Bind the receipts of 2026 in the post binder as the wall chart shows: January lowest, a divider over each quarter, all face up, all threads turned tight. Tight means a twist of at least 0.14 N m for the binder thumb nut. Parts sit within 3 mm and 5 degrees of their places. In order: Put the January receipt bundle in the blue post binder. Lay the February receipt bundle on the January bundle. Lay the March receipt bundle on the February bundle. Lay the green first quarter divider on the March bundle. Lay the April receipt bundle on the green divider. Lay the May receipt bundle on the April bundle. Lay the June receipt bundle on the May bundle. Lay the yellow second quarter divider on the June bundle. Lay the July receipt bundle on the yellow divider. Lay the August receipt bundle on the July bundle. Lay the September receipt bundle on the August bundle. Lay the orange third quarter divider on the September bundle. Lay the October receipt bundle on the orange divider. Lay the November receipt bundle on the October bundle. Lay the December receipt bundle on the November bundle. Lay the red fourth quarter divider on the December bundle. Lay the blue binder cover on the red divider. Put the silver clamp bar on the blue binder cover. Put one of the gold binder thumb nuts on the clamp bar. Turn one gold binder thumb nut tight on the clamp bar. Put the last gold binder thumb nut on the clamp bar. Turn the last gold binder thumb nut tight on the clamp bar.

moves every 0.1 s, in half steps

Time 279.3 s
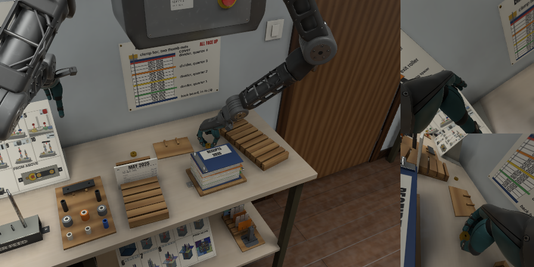C538 R506722523502600503407501537019t515531623i523565625m507565624r490542556e588607503 L382655489501600501540500408096t515512623i521394624m504394625r487393622e404586379

R500404503500484500500t501505499i500496499m500499500
R502388504500480500500
R501388496499480499500t501507498m499498500
R497402483499480499500t502508498i499495499m499497499
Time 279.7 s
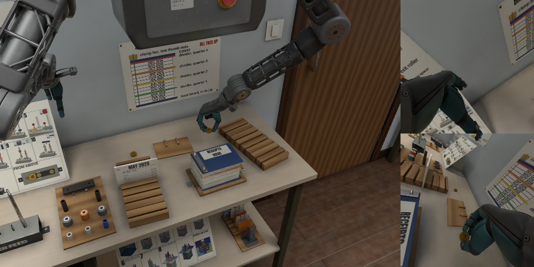C538 R506702523502600503403501525019t515531624i524565625m506565625r489543556e598595516 L382655489501600501540500408096t515512623i521394624m504394625r487393622e404585379

R489420471499478501500t502509498
R477452440499476501500i499494499m500496499
R467478416499474501500i499493498
R459494398499472501500t501509498
